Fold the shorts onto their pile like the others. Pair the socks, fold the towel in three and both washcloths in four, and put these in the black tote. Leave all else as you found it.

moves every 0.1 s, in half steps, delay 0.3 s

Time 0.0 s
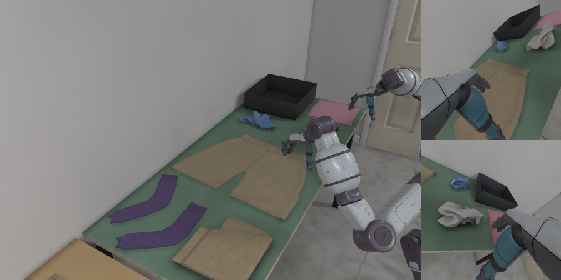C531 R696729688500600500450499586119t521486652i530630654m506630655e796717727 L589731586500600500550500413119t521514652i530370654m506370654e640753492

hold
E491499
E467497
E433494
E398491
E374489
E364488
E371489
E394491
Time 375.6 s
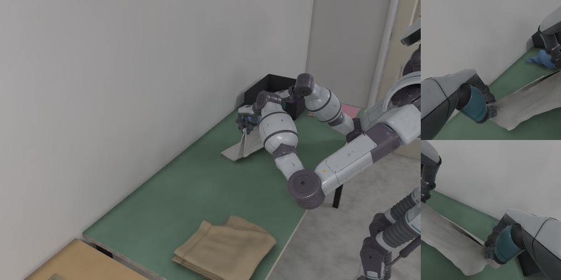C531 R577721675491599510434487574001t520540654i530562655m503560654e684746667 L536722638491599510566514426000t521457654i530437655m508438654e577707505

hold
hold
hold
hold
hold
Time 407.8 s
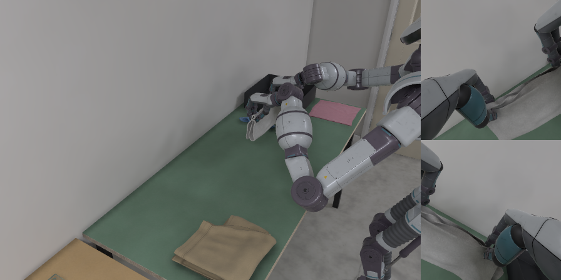C531 R576704683473594520424466556005t522536654i530562655m503561655e698697726 L544706640473594520576534445004t520464653i530440654m511438656e583720514

hold
B500499500
B500497500
B500495500
B500492500
B500489500
B500486500
B501484500
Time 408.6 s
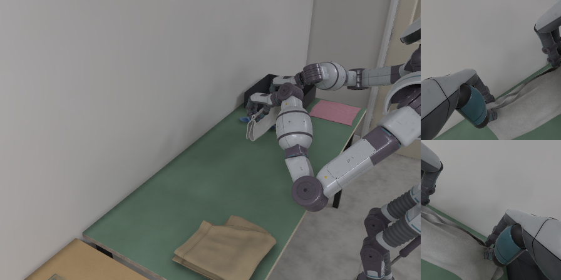C531 R576704683473594520424466556005t522536654i530562655m503561655e698697726 L545706641473594520576534445004t520464653i530440654m511438656e584720515

B501481500
B501478500
B500476500
B500474500
B500472500
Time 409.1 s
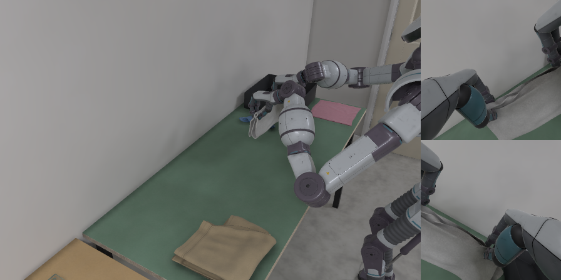C531 R580704689473594520424466556005t522536654i530562655m503561655e702697732 L549705647473594520576534445004t520464653i530440654m511438656e588720521

B501469501
B501467501
B501465501
B501464500
B501462500
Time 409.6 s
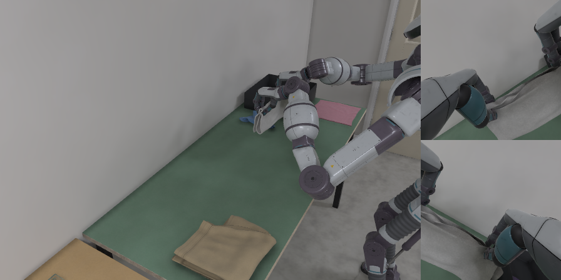C531 R587704701473594520424466556005t522536654i530562655m503561655e709697744 L556705658473594520576534445004t520464653i530440654m511438656e595720532

B501461500
B501460500
B501459500
B501458500
B501457501
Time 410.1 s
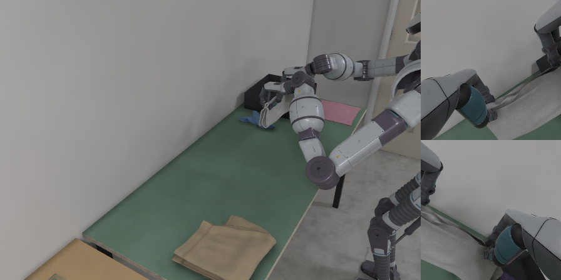C531 R597704716473594520424466556005t522536654i530562655m503561655e719697759 L565706673473594520576534445004t520464653i530440654m511438656e605720548

B501457501
B501456500
B501456500
B501457500
B501457501
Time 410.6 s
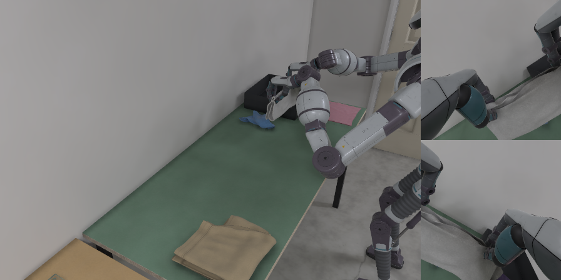C531 R608704734473594520424466556005t522536654i530562655m503561655e730697777 L577706691473594520576534445004t520464653i530440654m511438656e616720565

B501457500
B501458500
B501459500
B501460501
B501461501
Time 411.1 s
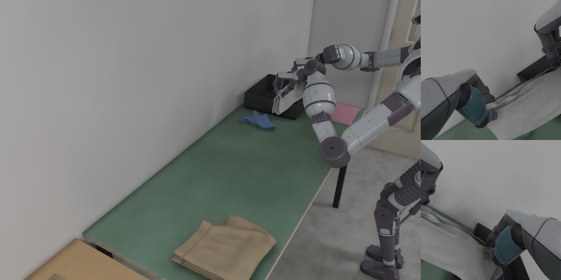C531 R619704752473594520424466556005t522536654i530562655m503561655e741697796 L588706709473594520576534445004t520464653i530440654m511438656e628720584

B501463500
B500464500
B500465500
B501467500
B501470500
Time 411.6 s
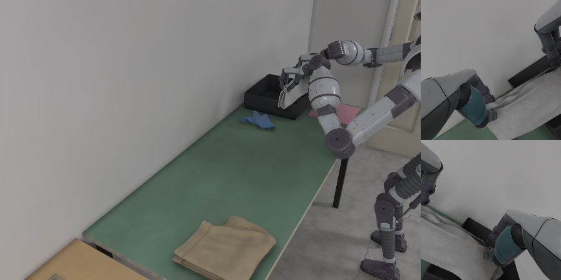C531 R630704769473594520424466555005t522536654i530562655m503561655e751697813 L599706726473594520576534445004t520464653i530440654m511438656e638720601

B501472500
R498500501 B501474501
B501476501
B500479500
B500481500
